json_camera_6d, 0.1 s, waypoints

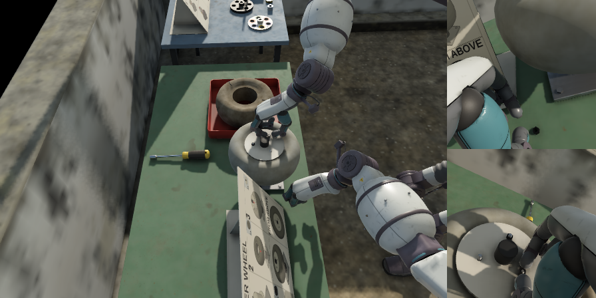R 152 -44 1121, 4 70 71, -99 -6 12, 2, tips 24 42 133, 27 73 135, 9 55 84. L 259 167 1126, 1 49 87, 97 -22 11, 6, tips 24 -39 133, 26 -77 136, 8 -54 93. Base. Camera 1043, -4 -60 -80
{"right": {"position": [0.152, -0.044, 1.121], "rotation": [-0.131, 0.712, -0.690, -0.991, -0.064, 0.122], "gripper": 0.002, "thumb": [0.024, 0.042, 0.133], "index": [0.027, 0.073, 0.135], "middle": [0.009, 0.055, 0.084]}, "left": {"position": [0.259, 0.167, 1.126], "rotation": [-0.244, -0.843, 0.480, 0.970, -0.217, 0.111], "gripper": 0.006, "thumb": [0.024, -0.039, 0.133], "index": [0.026, -0.077, 0.136], "middle": [0.008, -0.054, 0.093]}, "base": [0.000, 0.000, 0.000]}

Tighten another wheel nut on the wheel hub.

{"right": {"position": [0.150, -0.045, 1.120], "rotation": [0.343, 0.638, -0.690, -0.934, 0.309, -0.179], "gripper": 0.001, "thumb": [0.024, 0.043, 0.133], "index": [0.027, 0.074, 0.135], "middle": [0.008, 0.054, 0.092]}, "left": {"position": [0.259, 0.167, 1.125], "rotation": [-0.244, -0.842, 0.480, 0.970, -0.218, 0.111], "gripper": 0.006, "thumb": [0.024, -0.039, 0.133], "index": [0.026, -0.077, 0.136], "middle": [0.008, -0.054, 0.094]}, "base": [0.000, 0.000, 0.000]}
